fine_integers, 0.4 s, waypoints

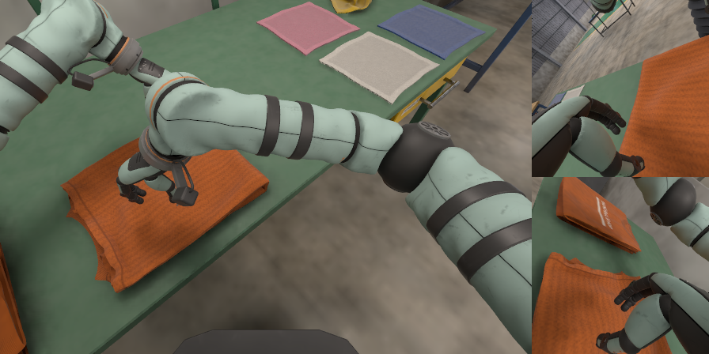R 386 185 914, 0 0 -100, 5 100 0, 43, tips 13 12 105, 18 67 105, 3 67 105. L 586 192 915, 0 0 -100, -2 100 0, 43, tips 13 -12 104, 18 -67 105, 4 -66 106. Base. Head 0 45. Camera 176 2 1291, 55 0 -83, 0 -100 0
38552,18471,91392,810,31385,-14,4273,1259,1150,10455,1792,6676,10541,335,6691,10524,58622,19169,91469,251,-31415,0,4253,1296,-1171,10428,1762,-6730,10519,382,-6637,10557,0,0,0,1,7840

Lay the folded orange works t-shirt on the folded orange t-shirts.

39324,15964,91378,4436,31101,-22,3464,1252,1383,10453,1794,6540,10540,337,6543,10573,59228,19130,91428,1550,-31349,31,3561,1300,-1293,10486,1763,-6594,10518,381,-6558,10557,-10,26,-11,1,7869
